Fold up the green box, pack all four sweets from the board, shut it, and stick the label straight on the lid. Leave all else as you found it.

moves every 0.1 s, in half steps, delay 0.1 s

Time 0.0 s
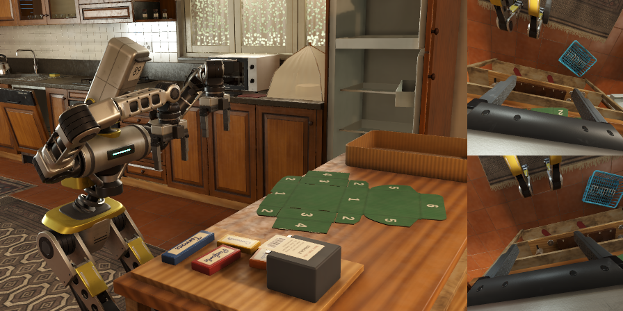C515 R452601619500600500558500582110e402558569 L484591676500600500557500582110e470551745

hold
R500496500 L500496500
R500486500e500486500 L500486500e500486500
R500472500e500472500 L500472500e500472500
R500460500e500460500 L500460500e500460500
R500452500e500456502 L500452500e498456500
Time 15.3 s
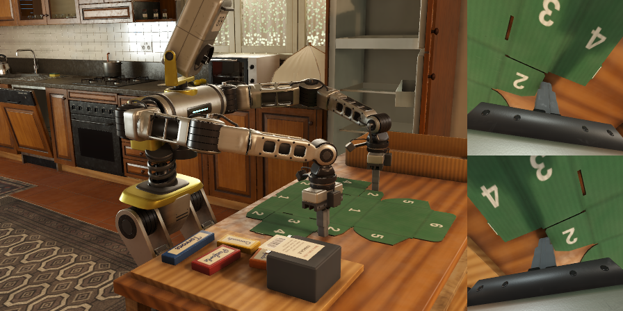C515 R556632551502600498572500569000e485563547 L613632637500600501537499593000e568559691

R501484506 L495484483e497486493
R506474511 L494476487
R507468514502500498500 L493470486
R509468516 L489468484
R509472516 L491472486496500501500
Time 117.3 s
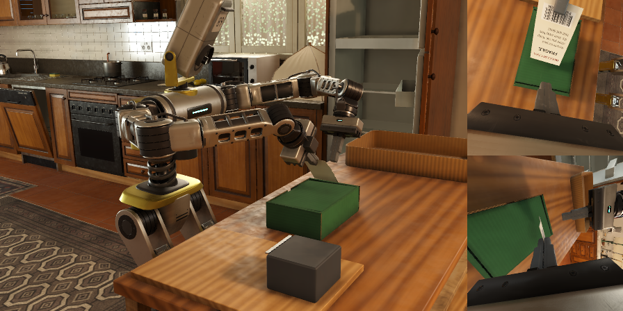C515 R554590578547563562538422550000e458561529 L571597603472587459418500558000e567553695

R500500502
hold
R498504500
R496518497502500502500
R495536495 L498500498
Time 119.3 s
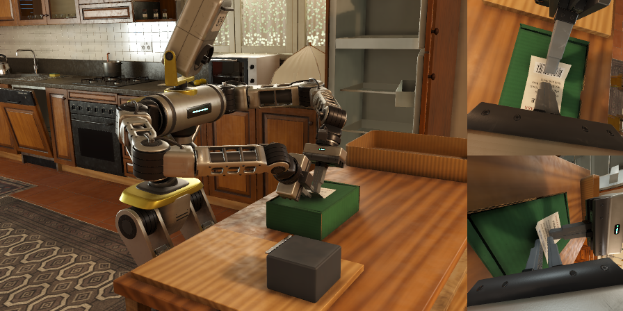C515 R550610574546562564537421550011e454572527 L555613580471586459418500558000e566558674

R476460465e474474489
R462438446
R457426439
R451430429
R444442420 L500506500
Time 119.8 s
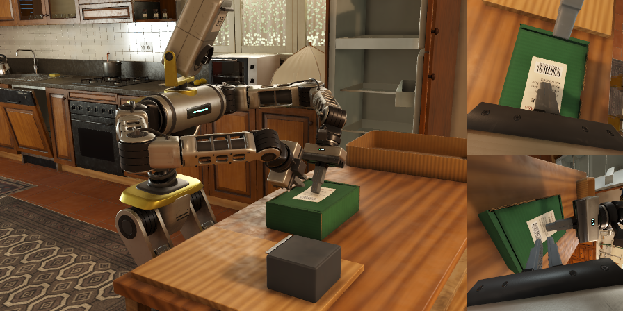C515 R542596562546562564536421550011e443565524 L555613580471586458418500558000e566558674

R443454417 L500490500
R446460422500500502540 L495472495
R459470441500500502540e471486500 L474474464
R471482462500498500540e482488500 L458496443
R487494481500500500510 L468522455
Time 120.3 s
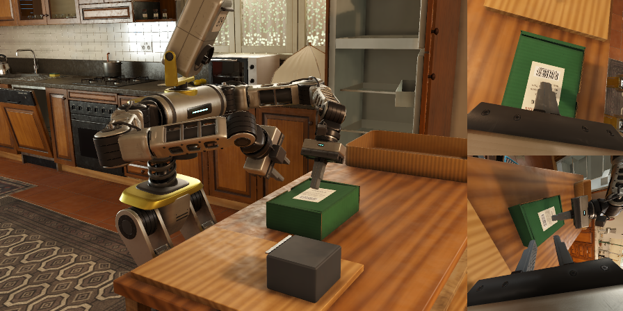C515 R529585543545562564537421550059e434562523 L551609575471586459418500558000e564556668

L489534484
R502500502500500500500 L500522500
hold
hold
hold
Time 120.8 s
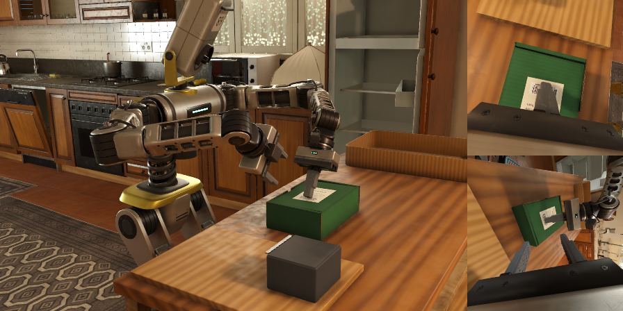C515 R527584542545562564537421550060e433562523 L549613571471586459418500558000e564558665

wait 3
L502506502
L502490502
L505470507
L522466531
L541480559
L551502571e515498566
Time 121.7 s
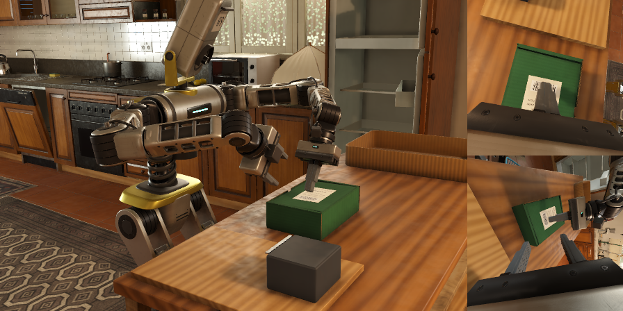C515 R527584541545562564537421550060e433562523 L550608574471586459418500558000e565556668

L546516564
L527528540
L509534514
L500526500
hold
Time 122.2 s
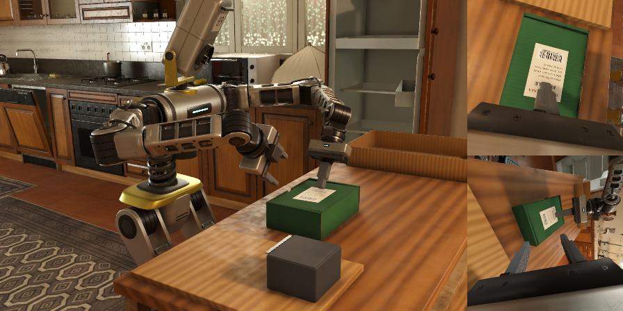C515 R528584542545562564537421550060e433562523 L559613587471586459418500558000e567558680

L500510500
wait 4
L500506500
L500488500
L502464502502500498500
L507438514505500497500
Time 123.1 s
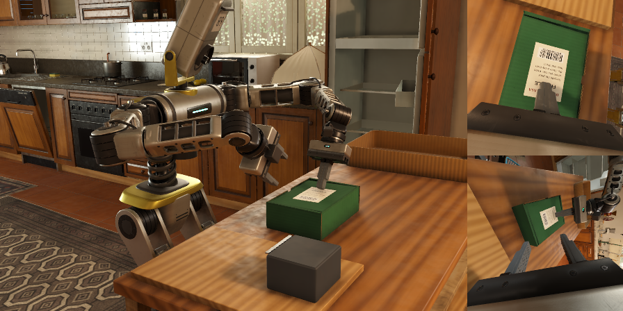C515 R528585541545562564537421550060e433562523 L560611587471587459418500558000e567558681

L517428530507500495500
L524424543510500492500
R500500500 L528424552512500490540
L528426552514500491540
L525434548512500492540e490456518
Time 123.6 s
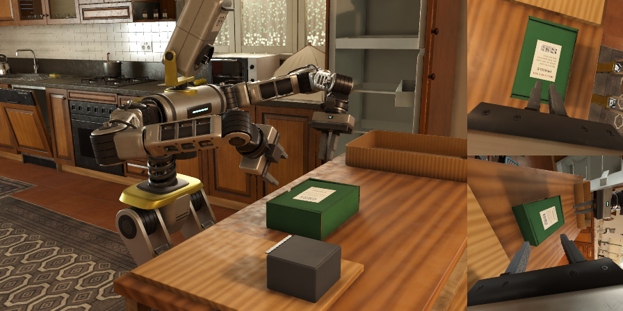C515 R528584542545562564537421550060e433562523 L565592597477591466418500558031e566548686

L520452534509500496520
L512470523507500497500
L506486511
L502496502
hold
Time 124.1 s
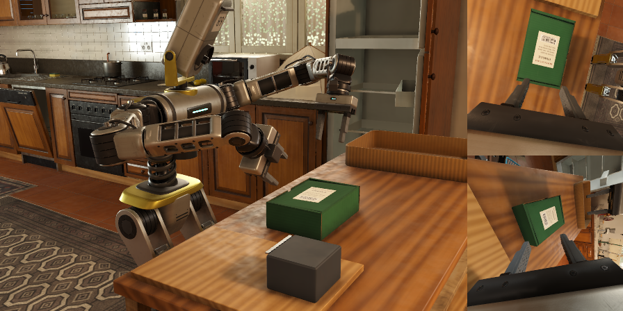C515 R527584542545562564537421550060e433562523 L569582604480594472418500558060e565541689

hold
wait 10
R498500498
hold
R500500500
hold
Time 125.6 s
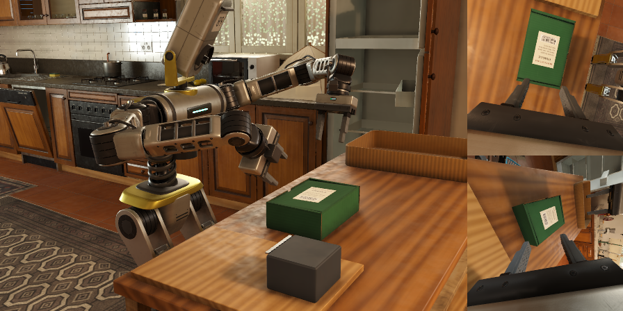C515 R527584541545562564537421550060e433562523 L569582604480594472418500558060e565541689

hold
hold
hold
hold
hold
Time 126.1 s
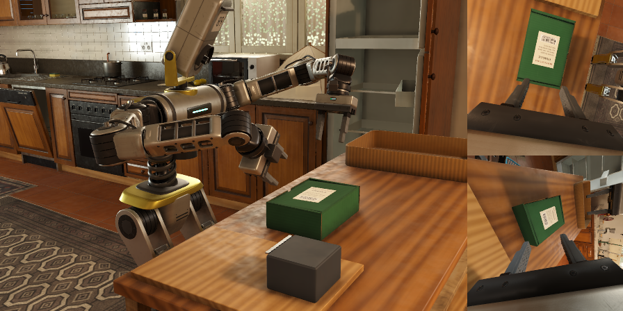C515 R527584541545562564537421550060e433562523 L569582604480594472418500558060e565541689

done
